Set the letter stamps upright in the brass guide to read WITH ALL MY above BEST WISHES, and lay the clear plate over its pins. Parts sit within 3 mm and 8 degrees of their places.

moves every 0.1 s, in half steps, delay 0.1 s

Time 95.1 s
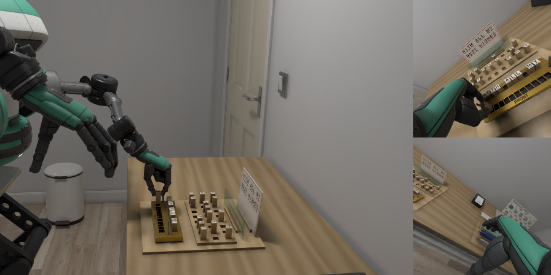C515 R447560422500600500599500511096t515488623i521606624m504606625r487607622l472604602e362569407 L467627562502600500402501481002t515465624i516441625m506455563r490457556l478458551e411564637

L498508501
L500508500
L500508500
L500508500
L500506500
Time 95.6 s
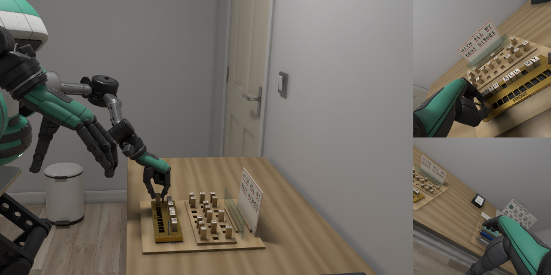C515 R447560423500600500599500511096t515488623i521606624m504606625r487607622l472604602e362569407 L467630562502600501402502481002t515465624i516441625m506455563r490457556l478458551e411565637

L500504500
hold
hold
hold
L500504500t501495499i501505499
L500508500t500501500i500501500
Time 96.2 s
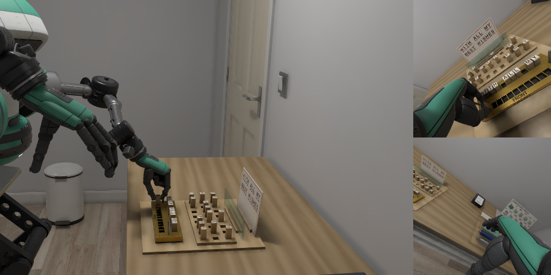C515 R447560423500600500599500511096t515488623i521606624m504606625r487607622l472604602e362569407 L467631562502600501402502481002t515465624i516441625m506455563r490457556l478458551e411566636

L500508500i500499500
L500504500t500501500i500499500
Lt500501500i500498500
L498496501t500502500i500498500
L498486501
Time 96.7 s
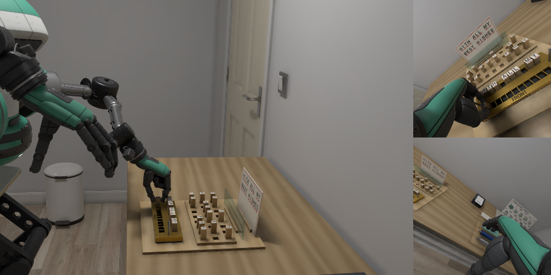C515 R447560423500600500599500511096t515488623i521606624m504606625r487607622l472604602e362569407 L467632562502600501402502481005t515467624i516438625m506455563r490457556l478458551e411566636

L503472501t500502500i499499500m500500502r500501502l500501502
L515458505t500502500i499499500m500501507r500502506l501503503
L529450511t500502500m500501505r500501504l501502505e501472504
L550466523499500503500m500503505r500503504l500501503e503474501
L569488529m500502504r500502504l500500502
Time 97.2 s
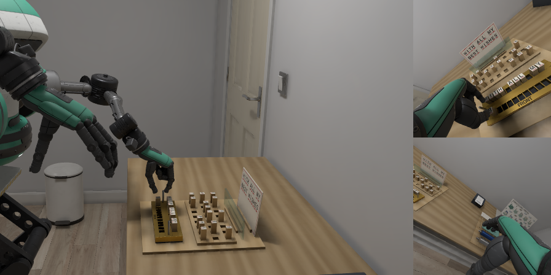C515 R447560423500600500599500511096t515488623i521606624m504606625r487607622l472604602e362569407 L472623564502600501402502481009t515470624i515436625m506456568r490458560l479461555e411561637

L580498533498502501500l500500502
L582502533m500500502
L580512533497502499500m500499502r500500502l501500502
L575524531e514510480
L560534526r500499501l501500502e514510480
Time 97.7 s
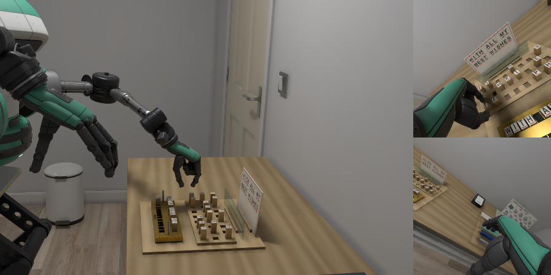C515 R447560423500600500599500511096t515488623i521606624m504606625r487607622l472604602e362569407 L493624573500600499402500483008t515470624i515436625m507458572r490461565l479461558e414562634

L544538516500502500500m500499501r500499501
L522532509m500499501l500500501
L508524504499500498500
L501516502
L497508499
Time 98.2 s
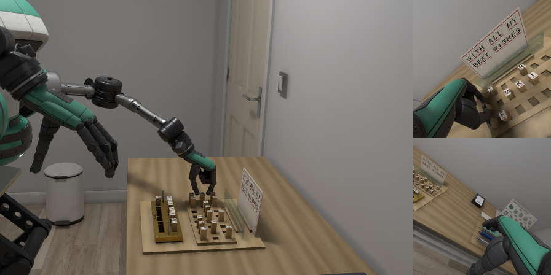C515 R447560423500600500599500511096t515488623i521606624m504606625r487607622l472604602e362569407 L501632576500600499401500483009t515470624i515436625m507457574r490460566l479461560e415565631

L497504499
hold
hold
hold
hold
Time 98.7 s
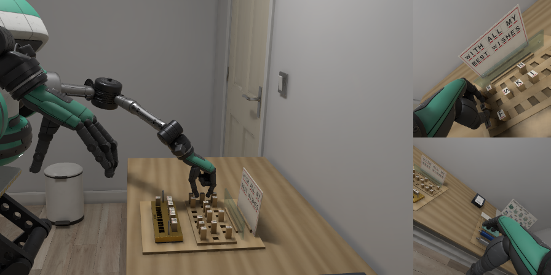C515 R447560423500600500599500511096t515488623i521606624m504606625r487607622l472604602e362569407 L501633576500600499401500483009t515470624i515436625m507457574r490460566l479461560e415566631

Lt500496500i500505500
hold
Lt500496500
Li500503499
Lt501494498i501507498m500500498r500500498l500500498
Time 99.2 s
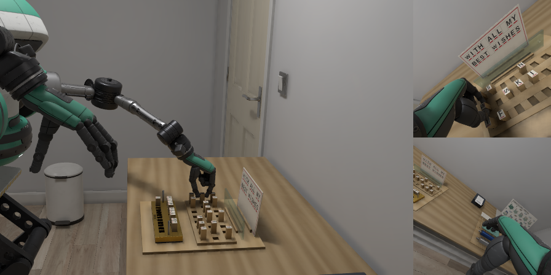C515 R447560423500600500599500511096t515488623i521606624m504606625r487607622l472604602e362569407 L501633576500600499401500483004t515467624i516440626m507457574r490460566l479461560e415566631

Lt501489496i502511496m500500497r500500497l501500497
L500494500m500500497
L500488500m500500497r500500497l501499497
L497476499500506500500t501490497m500500497r500500497
L492462496500516500500m500500497l500500498
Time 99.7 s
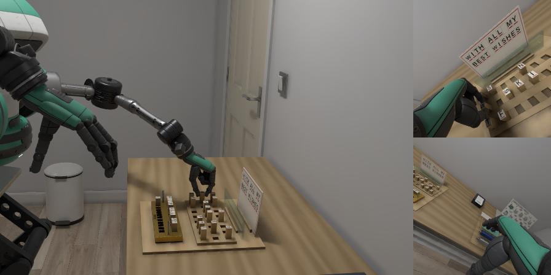C515 R447560423500600500599500511096t515488623i521606624m504606625r487607622l472604602e362569407 L501631576500600499401500484002t515466624i516442625m507456570r490460562l479460556e415565632

L486454490500526500500m500500497r500500497l500500498
L478452485500534500500
L472460482500536500500m500500497r500499497l500499498e483476523
L472472480500536500500
L472484480500538500500
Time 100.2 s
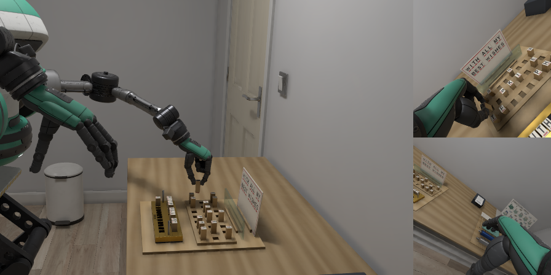C515 R447560423500600500599500511096t515488623i521606624m504606625r487607622l472604602e362569407 L496620573501600500401501512002t515466624i516442625m507456565r490459558l479460553e411559638

L470494481498538501500m500499498r500499498l500499499
L470498481498536501500
L471500483500536500500
L470500481500536500500r499499499l500499499
L472500480498536501500
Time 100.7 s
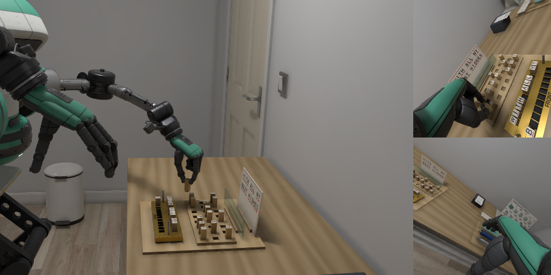C515 R447560423500600500599500511096t515488623i521606624m504606625r487607622l472604602e362569407 L487619567501600499411501545002t515466624i516442625m507455563r490458556l478459551e407560641

L472498480498538501500
L470498481500538500500e496496506
L470500481500536500500e497496503
L471500483500536500500
L472500482498538501500
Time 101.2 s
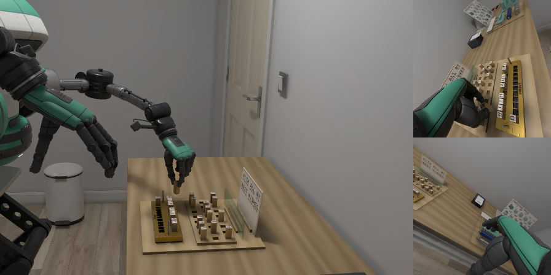C515 R447560423500600500599500511096t515488623i521606624m504606625r487607622l472604602e362569407 L479619562501600499432501573002t515466624i516442625m507455563r490458556l478458551e406560643

L472500480498538501500
L470506481500536500500
L470514481500536500500
L472522482500538500500
L475528483500538500500
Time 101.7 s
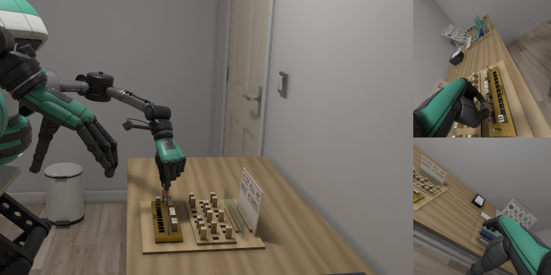C515 R447560423500600500599500511096t515488623i521606624m504606625r487607622l472604602e362569407 L471621557501600498461502592002t515466624i516442625m507455563r490458556l478458551e407564641

L481528488500530500500
L489522493500520500500
L494514496498510501500
L497508499
L498506501
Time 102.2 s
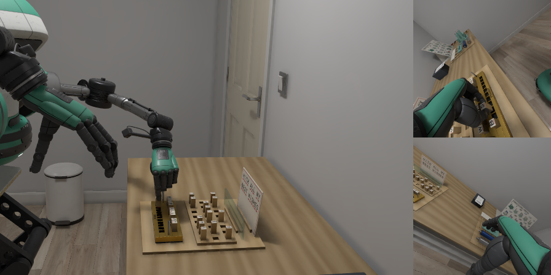C515 R447560423500600500599500511096t515488623i521606624m504606625r487607622l472604602e362569407 L468627554500600498481502598002t515466624i516442625m507455563r490458556l478458551e408568639

hold
hold
hold
L502500499
L502504499
L500506500e504494499
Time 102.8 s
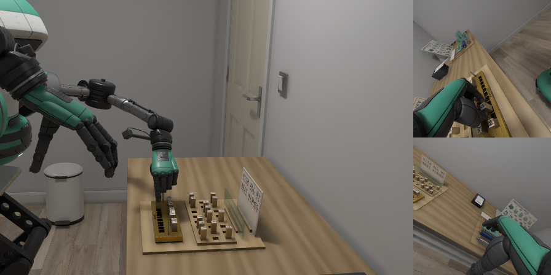C515 R447560423500600500599500511096t515488623i521606624m504606625r487607622l472604602e362569407 L468628554500600498481502598002t515466624i516442625m507455563r490458556l478458551e408568639

L501506502e504494499
L501508502
L500510500
hold
L500504500
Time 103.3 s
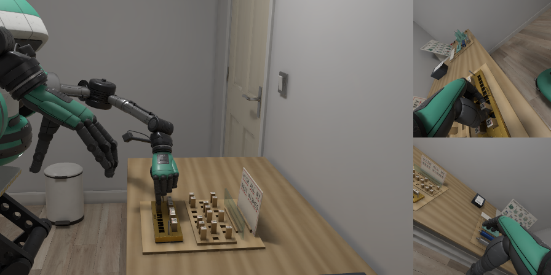C515 R447560423500600500599500511096t515488623i521606624m504606625r487607622l472604602e362569407 L468630554500600498481502598002t515466624i516442625m507455563r490458556l478458551e408568639

hold
hold
Lt502489497i501509497r500499500
hold
L498500501t502492498i501507498
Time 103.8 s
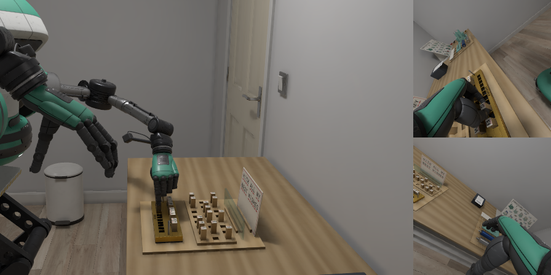C515 R447560423500600500599500511096t515488623i521606624m504606625r487607622l472604602e362569407 L468630554500600498481502598002t515466624i516442625m507455563r490457556l478458551e408568639

L498504501t500498499i500503499r500501500
L500508500t499501500i501500500
L500508500t499502500i500499500
L500504500t500502500i500498500
Lt500502500i499498500
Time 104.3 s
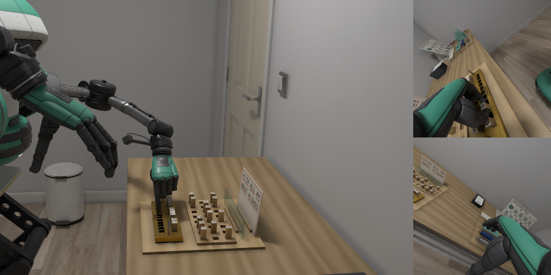C515 R447560423500600500599500511096t515488623i521606624m504606625r487607622l472604602e362569407 L468632554500600498481502598006t515468624i516440625m507455563r490458556l478458551e408569639

L500496500
L500492500i499497500m500500502r500501504l500502503
L501486502t500501500m500501507l500501503
L506474504500490500500m499500505r500501507l501503504
L513466506500478500500t500501500i500499500m499500503l501501505
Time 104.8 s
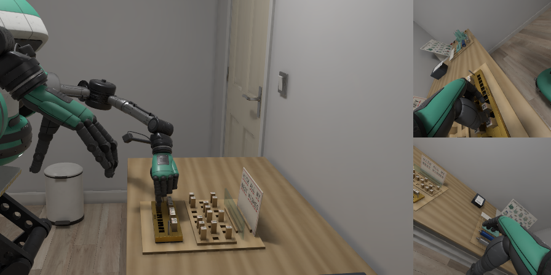C515 R447560423500600500599500511096t515488623i521606624m504606625r487607622l472604602e362569407 L469629555500600498478502598009t515470624i515436625m507456568r490459560l478460554e408567639

L521468512500470500500m500500502r500500504l500500503
L529476517500466500500r500500502l500500503
L534488520501464502500m500500502r500500502
L537494521500462500500m500500502l501501502
L537498521500462500500m500500502e501484502
